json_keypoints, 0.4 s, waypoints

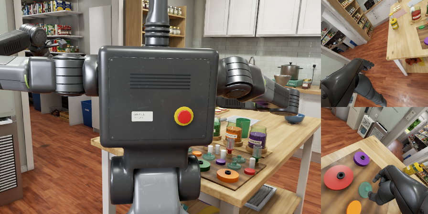R 449 -210 70, 0 0 -100, 67 74 0, 17, tips 15 24 124, 15 69 126, 6 44 74, -10 40 66, -22 39 60. L 410 363 320, 0 0 -100, -97 25 0, 96, tips 15 12 123, 21 -106 124, 4 -106 125, -13 -107 122, -28 -104 102. Base. Camera -704 87 480, 97 -14 -21, -14 -99 3
{"right": {"points": [449.2, -210.5, 189.8, 436.8, -223.9, 69.7, 461.8, -196.3, 69.8], "thumb": [14.5, 24.1, 124.0], "index": [15.4, 69.1, 125.5], "middle": [6.1, 43.6, 74.4], "ring": [-9.9, 40.2, 65.8], "little": [-21.6, 39.2, 59.5]}, "left": {"points": [409.3, 362.7, 440.1, 353.6, 377.8, 319.9, 465.8, 348.3, 320.2], "thumb": [15.1, 12.0, 123.1], "index": [21.1, -105.7, 124.2], "middle": [4.0, -106.2, 125.3], "ring": [-12.5, -106.9, 121.5], "little": [-28.1, -104.4, 102.2]}, "base": [0.0, 0.0, 0.000]}

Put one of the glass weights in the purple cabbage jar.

{"right": {"points": [447.1, -211.4, 155.0, 434.6, -224.7, 34.9, 459.6, -197.1, 35.0], "thumb": [14.7, 24.2, 124.0], "index": [14.8, 69.3, 125.2], "middle": [6.2, 43.5, 74.6], "ring": [-10.0, 40.1, 65.0], "little": [-21.4, 39.2, 59.6]}, "left": {"points": [409.1, 362.7, 440.1, 353.6, 377.7, 319.9, 465.8, 348.3, 320.3]}}
